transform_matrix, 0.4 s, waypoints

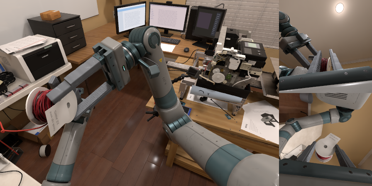R 408 47 520, -44 85 -29, -26 19 95, 73. L 500 62 519, -42 -5 91, 39 89 23, 30. Head -18 39. Camera 137 -28 747, 73 -25 -63, -32 -95 0
right matrix: -0.859 -0.257 -0.443 0.408 -0.495 0.192 0.847 0.047 -0.132 0.947 -0.292 0.520; gripper: 0.073
left matrix: 0.820 0.388 -0.420 0.500 -0.449 0.892 -0.053 0.062 0.354 0.232 0.906 0.519; gripper: 0.030
head: -0.322 0.682

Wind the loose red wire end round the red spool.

right matrix: -0.859 -0.256 -0.443 0.408 -0.495 0.190 0.848 0.047 -0.133 0.948 -0.290 0.521; gripper: 0.064
left matrix: 0.820 0.388 -0.421 0.515 -0.449 0.892 -0.052 0.062 0.355 0.231 0.906 0.497
head: -0.324 0.682
